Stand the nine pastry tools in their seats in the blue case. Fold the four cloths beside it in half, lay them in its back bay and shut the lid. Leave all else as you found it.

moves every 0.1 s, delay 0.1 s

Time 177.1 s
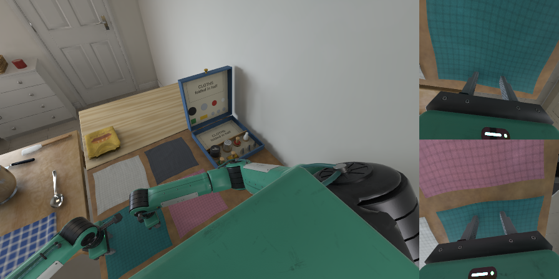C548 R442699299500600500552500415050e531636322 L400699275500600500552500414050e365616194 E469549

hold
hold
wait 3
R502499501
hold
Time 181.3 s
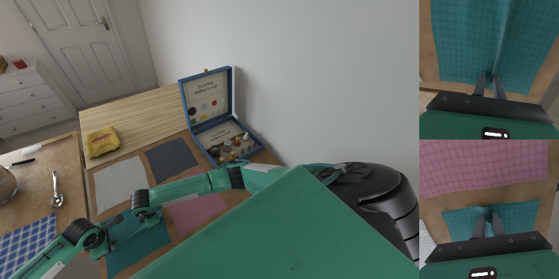C548 R442700299500600500552500415017e531636322 L400700275500600500551500414018e365617194 E469549

hold
hold
hold
R502502500500500500496 L500502499500499501496
hold
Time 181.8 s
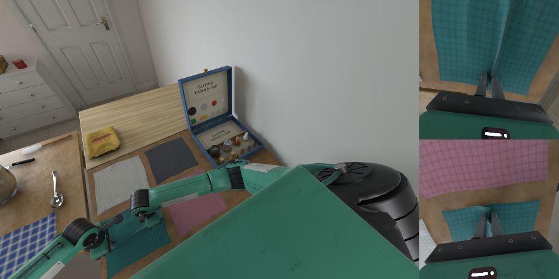C548 R441700300500600500552500415007e531636322 L400700275500600500552500414007e365617194 E469549

L500501500500500500500
hold
R502502499500500500495 L500502500
hold
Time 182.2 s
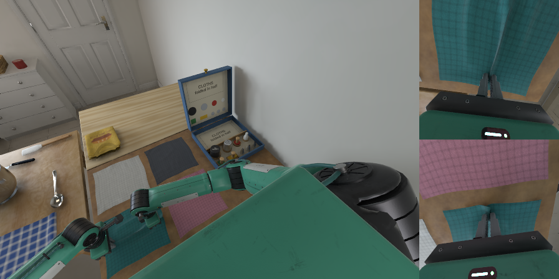C548 R441700300500600500552500415002e531636322 L401700275500600500552500414007e365617194 E469549

hold
hold
hold
L500501500
hold
L500502500
hold
hold
hold
R502503499
L500501500
R502502499
L500502500
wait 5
L500501500
hold
L500502500
hold
hold
hold
R502503499
L500501500
R502502499
L500502500
hold
hold
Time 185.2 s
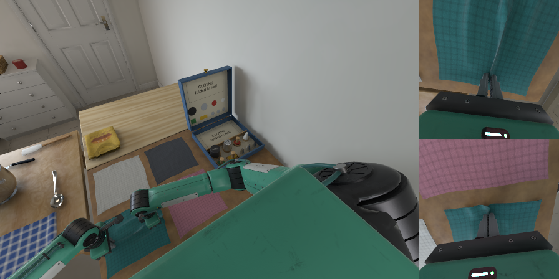C548 R441700300500600500552500415002e531636322 L401700275500600500552500414007e365617194 E469549

hold
hold
hold
L500501500
hold
L500502500
hold
hold
hold
hold
R502503499
L500501500
R502502499
L500502500
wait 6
L500501500
hold
hold
hold
L500500500
R502501499
R502499499 L500498500500500501495
R502498500 L500496500
R502496500 L501495500
R502493500 L501493500
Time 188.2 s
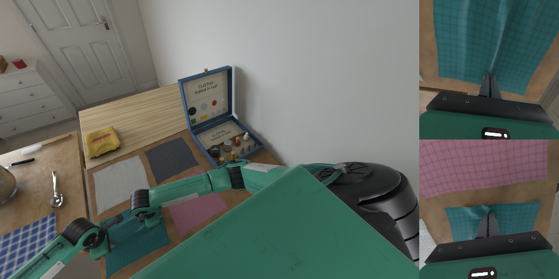C548 R442700299500600500552500415002e531636322 L401699275500600500552500414002e365617194 E469549

R501490499 L501491499
R501488499 L501488499
R501486500 L501486500
R501485500 L501484500
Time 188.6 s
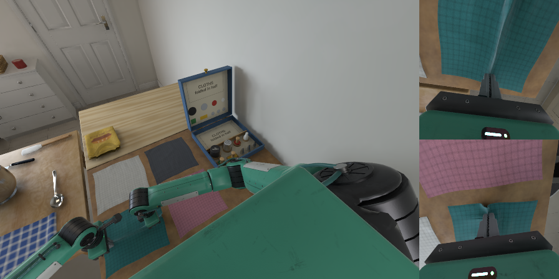C548 R442695299500600500552500415002e531635324 L400695275500600500552500414002e364615193 E469549

R501483500 L501483500
R501482500 L502482499
R501482500 L501482499
R501483499 L501483500
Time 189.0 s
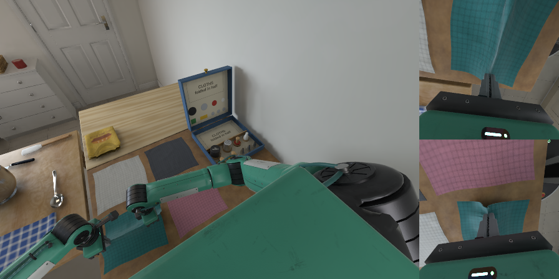C548 R442688299500600500552500415002e531633326 L401688275500600500552500414002e362612193 E469549

R502486499 L501486500
R501492499 L502492499
R501497500 L501497499
hold
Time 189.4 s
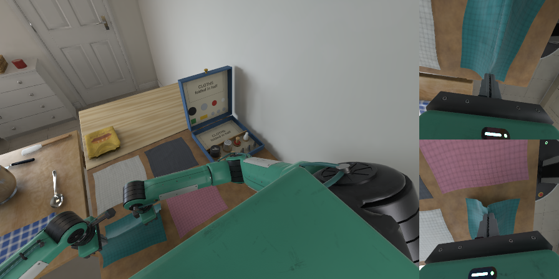C548 R442683299500600500552500415002e531632326 L401683275500600500552500414002e361611193 E469549

hold
hold
hold
R501492500 L502492500
R501485500 L502484500
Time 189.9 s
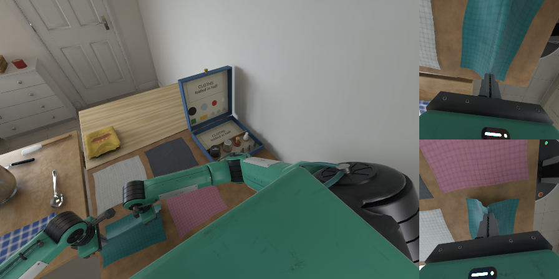C548 R442683299501600500552500415002e530632327 L401683275500600500552500414002e361611193 E469549

R501480500 L501480499
R502478499e496491508 L501478499
R502477499e494485513 L501476500
R501477500e494486512 L501477500
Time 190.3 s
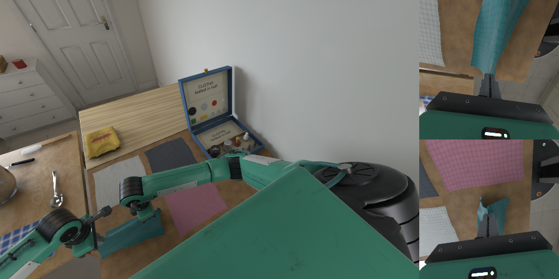C548 R442674299500600500552500415002e529628331 L401674275500600500552500414002e359608193 E469549

R501478500e494490508 L501478500
R501480499e494488510 L501480499
R501483499e494485512 L502483499
R502486500e496487510 L501486500
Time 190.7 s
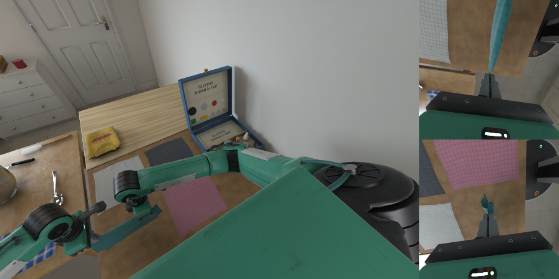C548 R442666299500600500552500415002e527624334 L401666275500600500552500414002e358605193 E469549

R502491500e498493506 L501491500
hold
hold
hold
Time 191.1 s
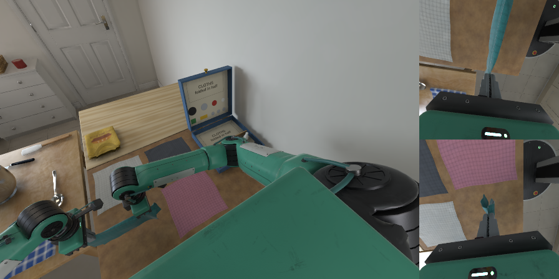C548 R442662299500600500552500415002e526620337 L400662275500600500552500414002e357604193 E469549

hold
hold
hold
hold
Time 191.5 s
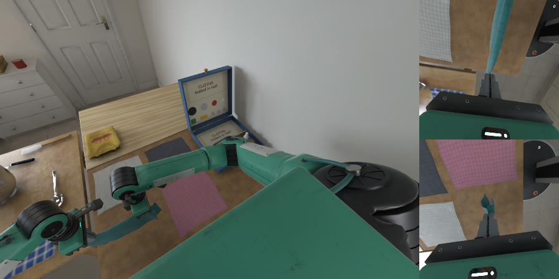C548 R442662299500600500552500415002e526620337 L400662275500600500552500414002e357604193 E469549

hold
hold
hold
hold
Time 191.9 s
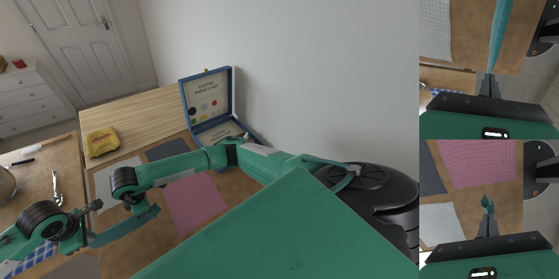C548 R442662299500600500552500415002e526620337 L401662275500600500552500414002e357604193 E469549

hold
B501500498
B506500489
B514500473
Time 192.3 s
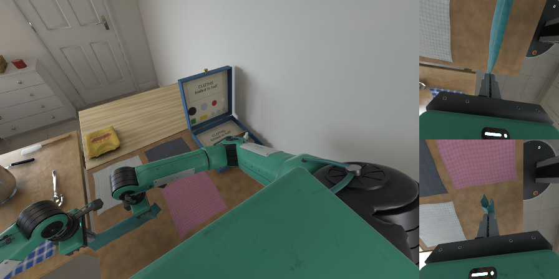C548 R442662299500600500552500415002e526620337 L400662275500600500552500414002e357604195 E469549

B523499458
B529499446
B534498437
B536498433
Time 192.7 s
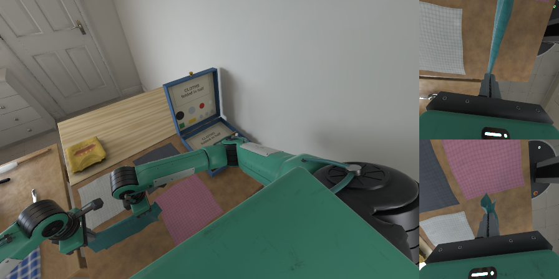C548 R442662300500600500552500415002e526620338 L400662276500600500552500415002e357604194 E469549

B535498434
B532498439
B527498448
B520499462
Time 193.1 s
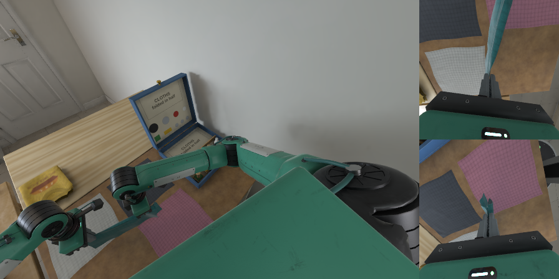C548 R442662299500600500552500415002e526620336 L401662274500600500552500414002e358604193 E469549

B512500478
hold
hold
hold
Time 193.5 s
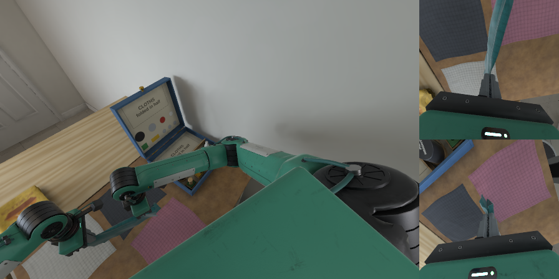C548 R442662298500600500552500415002e526620335 L401662274500600499552500414002e358604192 E469549

hold
hold
hold
hold
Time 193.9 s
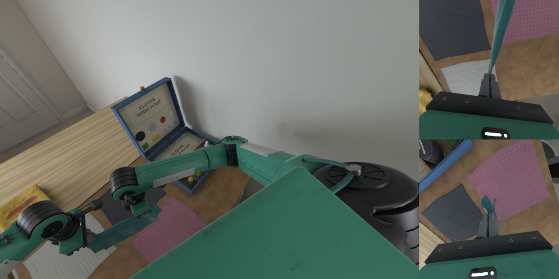C548 R442662299500600500552500415002e526620336 L400662275500600500552500415002e357604193 E469549

hold
hold
hold
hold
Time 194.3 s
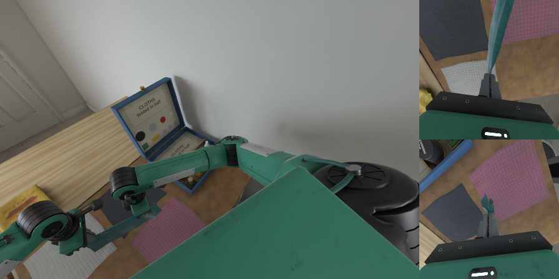C548 R442662299500600500552500415002e526620337 L401662275500600500552500415002e357604193 E469549

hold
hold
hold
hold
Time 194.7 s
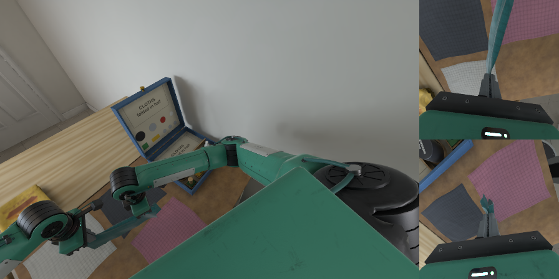C548 R442662299500600500552500415002e526620337 L401662275500600500552500415002e357604193 E469549

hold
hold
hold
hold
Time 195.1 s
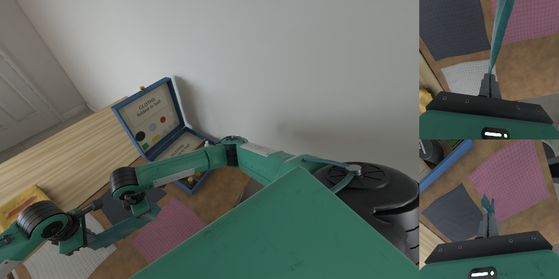C548 R442662299500600500552500415002e526620337 L401662275500600500552500415002e357604193 E469549

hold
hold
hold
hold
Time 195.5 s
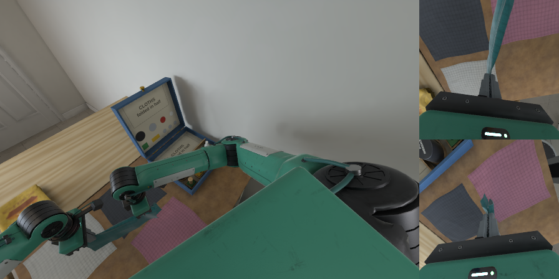C548 R442662299500600500552500415002e526620337 L401662275500600500552500415002e357604193 E469549

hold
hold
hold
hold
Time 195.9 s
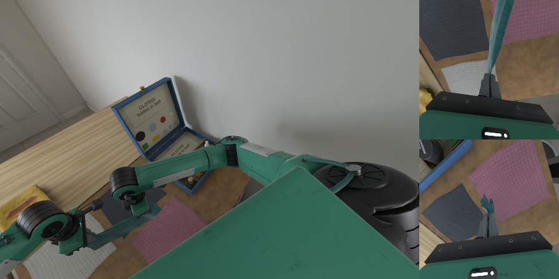C548 R442662299500600500552500415002e526620337 L401662275500600500552500415002e357604193 E469549

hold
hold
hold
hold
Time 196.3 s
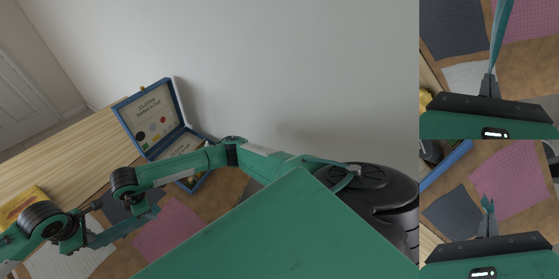C548 R442662299500600500552500415002e526620337 L401662275500600500552500415002e357604193 E469549

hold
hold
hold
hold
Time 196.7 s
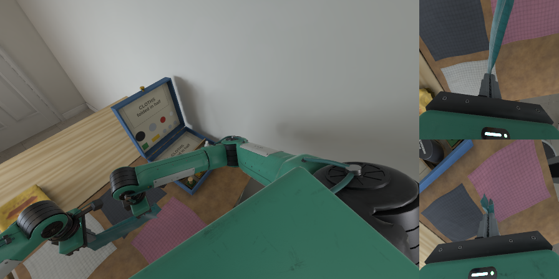C548 R442662299500600500552500415002e526620337 L401662275500600500552500415002e357604193 E469549

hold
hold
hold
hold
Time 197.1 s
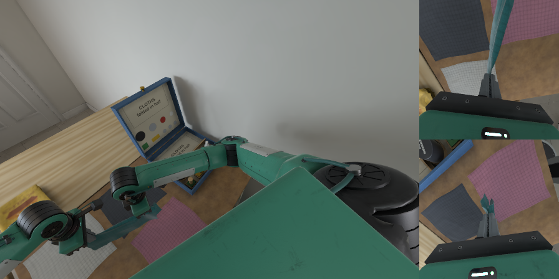C548 R442662299500600500552500415002e526620337 L401662275500600500552500415002e357604193 E469549

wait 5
R499499505500499500500 L500498504500499500500
R497498511500498500500 L499498508500498500500
R494497517500497501500 L498497513501497500500
R492496523501496501500 L496496517501496501500
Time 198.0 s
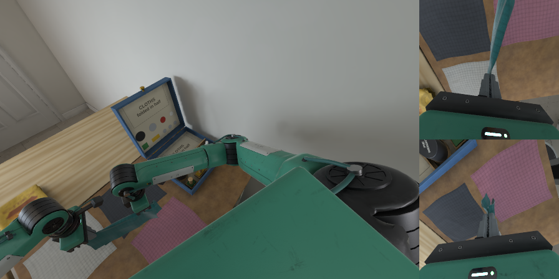C548 R440662304500600500554500416002e526618338 L400662278500600500554500416002e358605196 E469549

R490495528501495501500 L495495521501495501500
R489495530501495501500 L495495523502495500500
R488495532501494501500 L494495524502494500500
R487495532501494501500 L494495524501494500500
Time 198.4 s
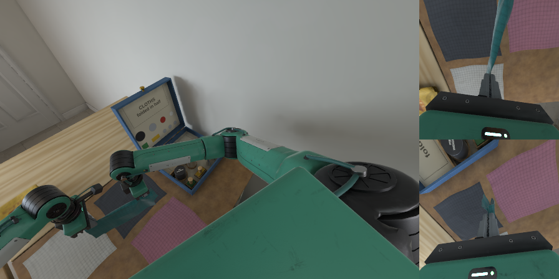C548 R435660315499600501560501420002e525614341 L397660287500600502560502420002e358606201 E469549

R487495531500494501500 L495495525501494501500
R488495531500494501500e493491504 L495495525502494501500
R488495531501494501500 L495494525502494500500
R489495531501494501500 L496495525502494500500
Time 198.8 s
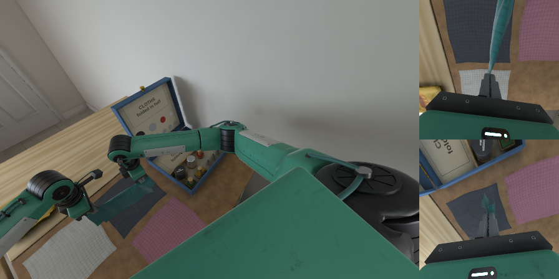C548 R429659329498600501567502426002e523608344 L394658298499600504567503426002e360608209 E469549

R493495532501495501500 L500496525502495501500
R500497532502496501500 L505496526502496501500
R506498532502497502500 L510497528502497500500
R511498531501497502500 L514498529502497501500
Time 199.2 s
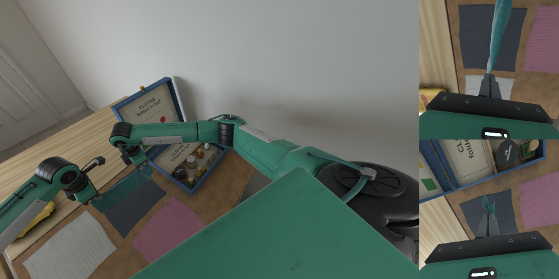C548 R428657345497600503573505432002e523603347 L395657311499600506573505432002e364610221 E469549

R513498531501497502500 L516499529503497501500
R513498532502497502500 L516499528503497501500
R512498532502497502500 L516498528503497501500
R512499531501497501500 L516498528503497501500
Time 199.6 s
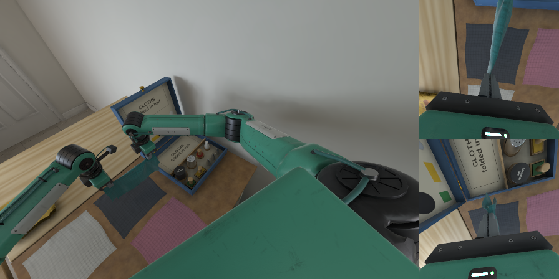C548 R432657358494600505575508435002e528601349 L401657322497600509575508435002e368611230 E469549

R512499531501498501500 L516499529
R512499531502498502500 L516499529502498500500
R513498531502497502500 L516498528503497501500
R513498531502497502500 L516498528503497501500
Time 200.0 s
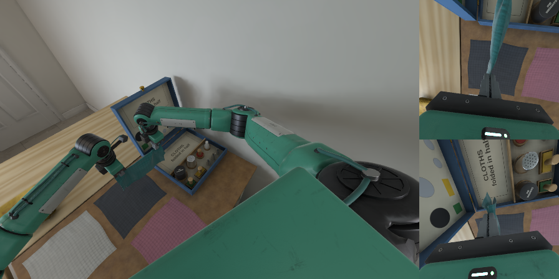C548 R438657373491599506578511438002e534598352 L408657337496599513578511438002e376612244 E469549

R512498531502498501500 L516498528503497500500
R512499531502498501500 L515498528503498500500
R513499530502498502500e505499501 L516499529503498501500
R515499530e507500500 L517499529503498501500
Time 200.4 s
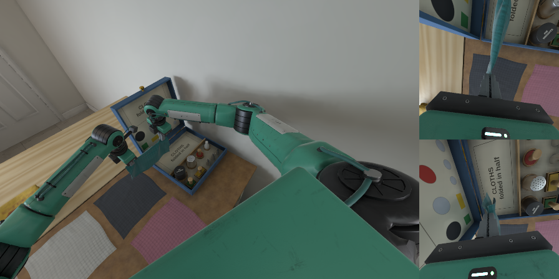C548 R442657386489599508580514441002e537596354 L414657348495599516580513441002e382612252 E469549

R517500530501499502500 L518499529504499501500
R517500530502499502500 L518499529504500501500
R518499529502500502500 L518500529503500501500
R518499529502500502500 L519500529503500501500
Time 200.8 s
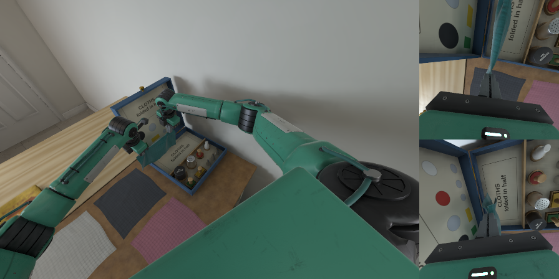C548 R449657399486599510580517442002e541596354 L422657362493598520580517443002e391611262 E469549

R518500530502500502500 L518499529504500501500
R517500529502500502500 L517500529504500501500
R514501528502500502500 L515502527504500501500
R511504526502500502500 L512504525
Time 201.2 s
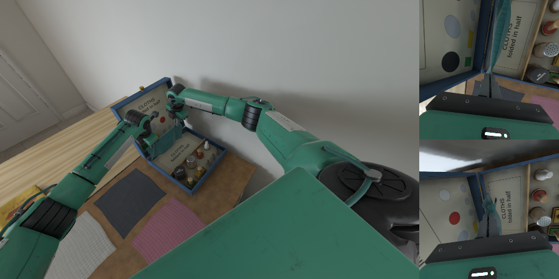C548 R458658415483598512579521443002e544594355 L430658377492596525580521444002e404607274 E469549

R504508520 L504508520502500501500
R496512514501500501500 L497512515502500501500
R492513509502500501500 L492514510
R491512505 L491512506502499500500
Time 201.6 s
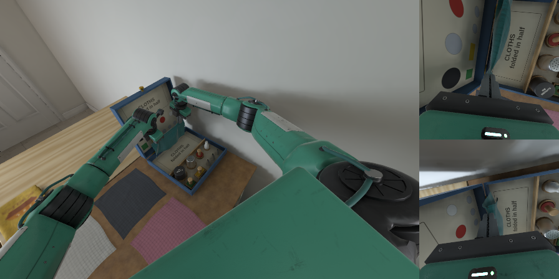C548 R458663422481597513579523443002e540594354 L430663384491596527580523444002e411605278 E469549

R493509503 L494508503
R496505501 L496505501501500501500
R498501500500500501500 L498502499
R500499499 L499500498
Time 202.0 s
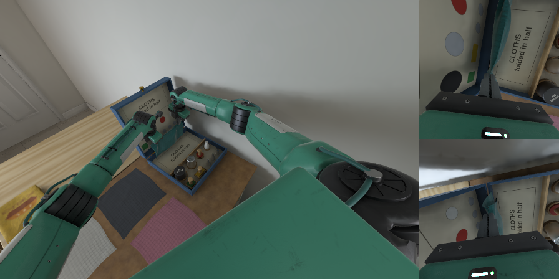C548 R456667424481597514579524444002e534595353 L428667386490595528580525445002e413605279 E469549

hold
hold
hold
hold
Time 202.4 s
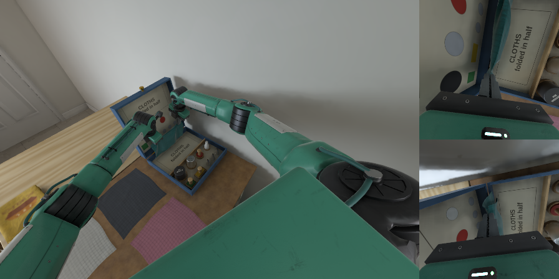C548 R455667424480597514579524443002e533595353 L428667386490595528580525445002e413605279 E469549

R500498497 L499498498
R499497496 L498498497
hold
hold
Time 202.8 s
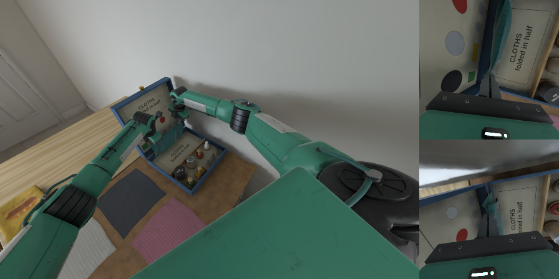C548 R455667423480597514579524443002e534595353 L427667386490595528580525445002e413605279 E469549

hold
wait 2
R501500497 L501500497
R502502497 L502502496499500500500
R504505496500500499500 L503505495
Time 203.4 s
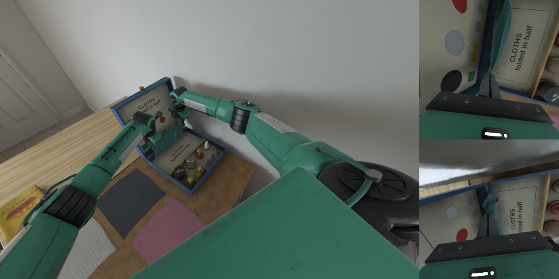C548 R455667423480597514579524443002e534595353 L428667385490595528580525445002e413605279 E469549

R506507494 L505507495499500499500
R507509493499500499500 L506509494499500499500
R507509493 L507509493499500500500e505500502
R508509493499500499500 L507509492498500500500
